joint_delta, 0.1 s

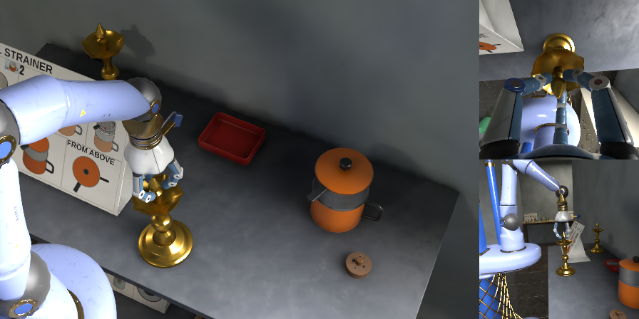R joints 37 3 27 127 -2 50 116, 378 -64 230, -1 0 -100, -58 -81 0, 25, tips 0 -21 146, 20 3 146, -14 14 146. Torso joints 587. Base. Camera -217 -548 1296, 54 27 -79, 44 -90 -1

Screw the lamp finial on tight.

R497451500478509554445524t500486500i511513501m486505501 B500500500
